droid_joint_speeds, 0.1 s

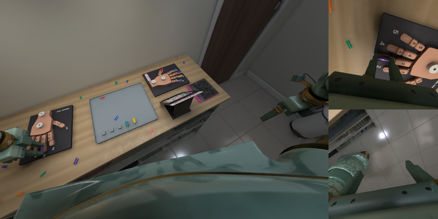R joints -46 56 57 123 115 -123 46, 236 -523 132, 0 0 -100, 0 -100 0, 110. L joints 87 91 -110 106 100 -72 -42, 330 510 43, 0 1 -100, 98 20 0, 28. Torso joints 330. Base. Camera 134 -14 549, 48 -10 -87, -21 -98 0

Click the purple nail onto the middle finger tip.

[0.00, 0.00, 0.00, 0.00, 0.00, 0.00, 0.00, 0.00, -0.01, -0.02, 0.00, -0.01, 0.00, 0.01, 0.00, 0.61, 0.000, 0.000, 0.000, 0.00]
